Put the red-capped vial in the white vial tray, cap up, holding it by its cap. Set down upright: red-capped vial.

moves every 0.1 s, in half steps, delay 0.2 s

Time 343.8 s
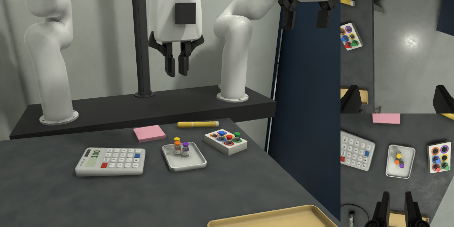C521 R510528395500600500593500537020e427444459 L581508417500600500596500527089e613459517

R586568516499492498500
R579572517499492498500e576540501
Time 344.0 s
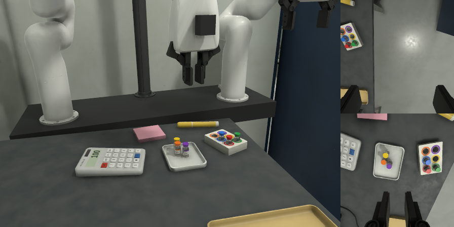C521 R519534397499600500592501540020e435447458 L581508417500600500596500527089e613459517

R574578515499492498500
R560580513499492498500
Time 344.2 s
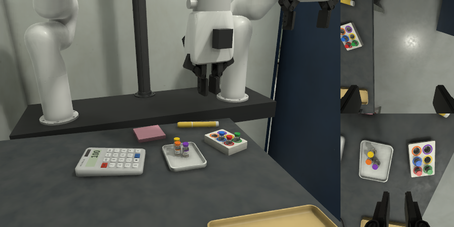C521 R527541399500600500591500542020e442451458 L581508417500600500596500527089e613459517

R543576506499492498500
R525562501499494498500
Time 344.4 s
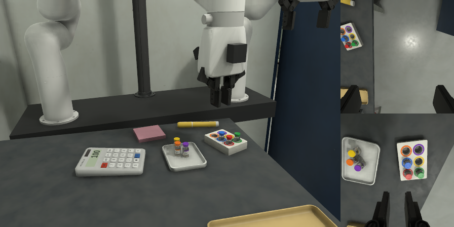C521 R533549400499600500589500545020e449455457 L581508417500600500596500527089e613459517

R513548500499494498500
R504528500
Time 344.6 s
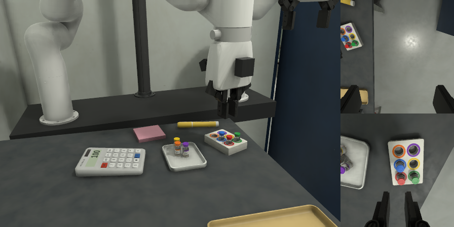C521 R536555400499600500588501547020e453458456 L581508417500600500596500527089e613459517

R499512498
hold
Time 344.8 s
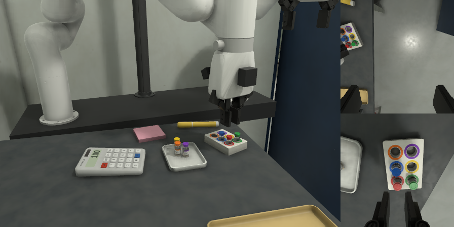C521 R537558401500600500588500548020e454459456 L581508417500600500596500527089e613459517

hold
hold
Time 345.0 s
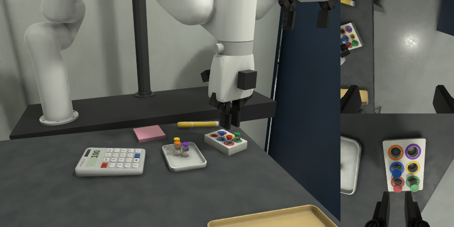C521 R537559400500600500588500548020e454459456 L581508417500600500596500527089e613459517

hold
R500516500
R502534499
R500544500
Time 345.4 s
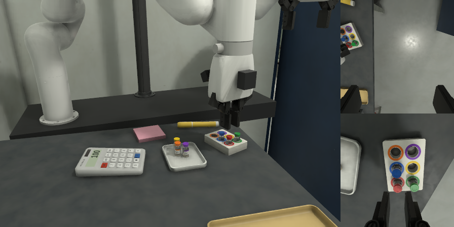C521 R537559400500600500588500548020e454459456 L581508417500600500596500527089e613459517

R500534500
R503518501
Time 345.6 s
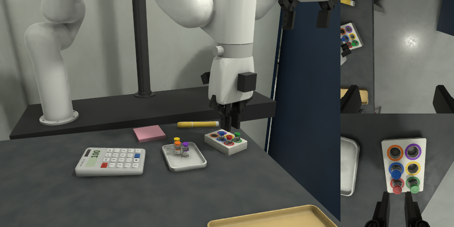C521 R537563400500600500588500548020e456461455 L581508417500600500596500527089e613459517

R501514502
hold
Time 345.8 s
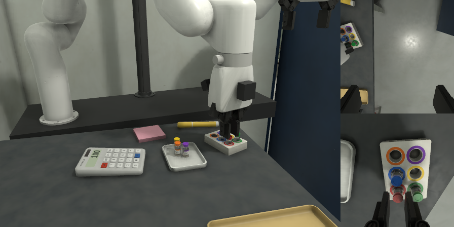C521 R537565400500600500588500548020e456462455 L581508417500600500596500527089e613459517

hold
hold
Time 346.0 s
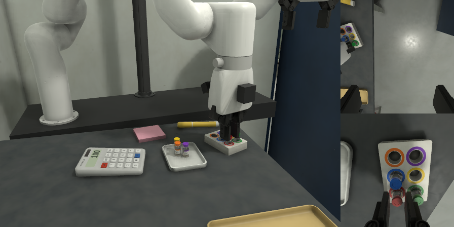C521 R537567401500600500588500548020e457462455 L581508417500600500596500527089e613459517

R498500501500500500480
hold
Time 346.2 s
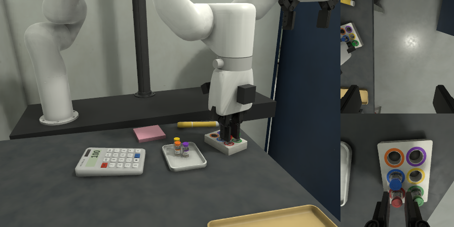C521 R537567400500600500588500548020e457462455 L581508417500600500596500527089e613459517

R500500500
hold
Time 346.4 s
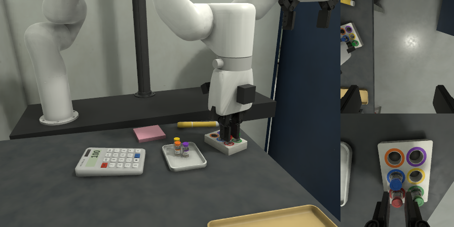C521 R537567400500600500588500548014e456462455 L581508417500600500596500527089e613459517

hold
hold
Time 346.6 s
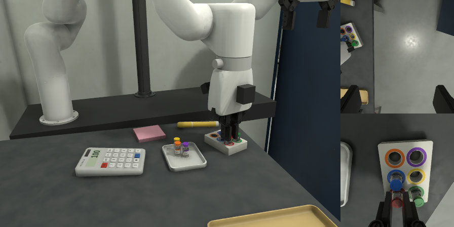C521 R537567400500600500588500548013e456462455 L581508417500600500596500527089e613459517

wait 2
R500488500e499498507
R500474500
R500450500
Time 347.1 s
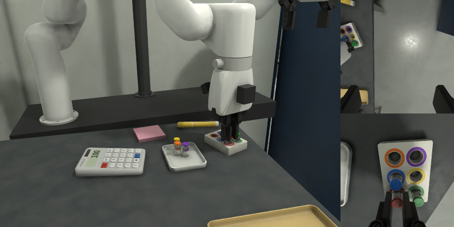C521 R537567400500600500588500548013e457462455 L581508417500600500596500527089e613459517

R496438497
R483438488
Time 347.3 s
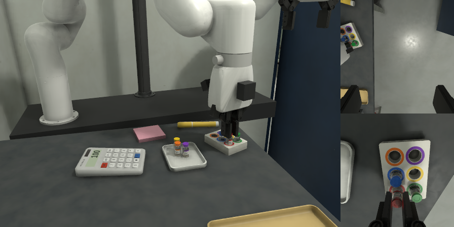C521 R537563401500600500588500548013e455461456 L581508417500600500596500527089e613459517

R465450479
R437474462
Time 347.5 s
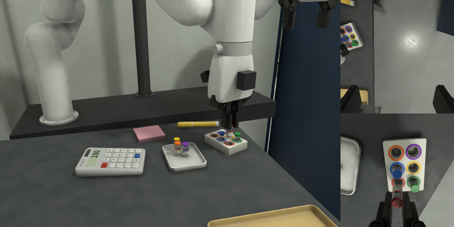C521 R536556400501600500587500548013e452458456 L581508417500600500596500527089e613459517

R418490451
R413504449e466478494
